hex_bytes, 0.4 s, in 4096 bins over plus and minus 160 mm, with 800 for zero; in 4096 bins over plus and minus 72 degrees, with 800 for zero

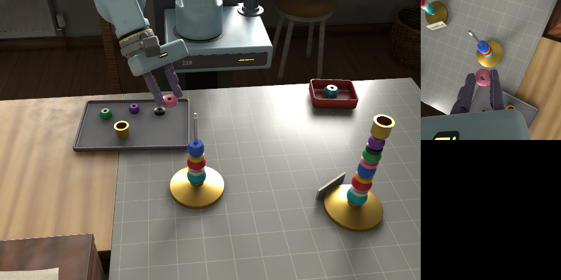R -87 465 629, 38 79 -48, -79 1 -61, 28. Camera 656, 0 67 74, 100 0 0

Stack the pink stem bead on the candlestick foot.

A7A7AA8287BD80284BFFF
